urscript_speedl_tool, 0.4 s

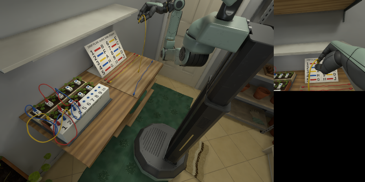R 55 311 1002, -64 70 -32, -65 -27 71, 1, tips 20 42 149, 21 71 150, 8 54 77, -13 51 69. Base. Camera 1613, 6 72 69, 100 -9 0

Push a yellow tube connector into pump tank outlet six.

speedl(in_tool([0.000, 0.000, 0.000, 0.00, 0.00, 0.00]), a=5)
rq_move(255)
set_thumb([0.000, 0.000, 0.000])
set_index([0.000, 0.000, 0.000])
set_middle([0.000, 0.000, 0.000])
set_ring([0.000, 0.000, 0.000])
set_base([-0.041, 0.000, -0.001])
